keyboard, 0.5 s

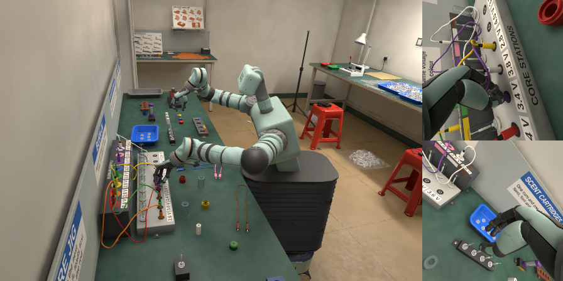R -140 535 1423, 0 100 0, -99 0 -13, 22, tips 13 22 105, 20 57 106, 5 56 106. L -177 686 959, -30 83 -48, 77 -9 -63, 0, tips 15 -33 104, 20 -41 104, 6 -49 107. Base. Camera 747, 2 45 89, 100 -5 0

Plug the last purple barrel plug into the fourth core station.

L> z27 thumb -2 20 3 index 0 -18 1 middle -1 -17 2
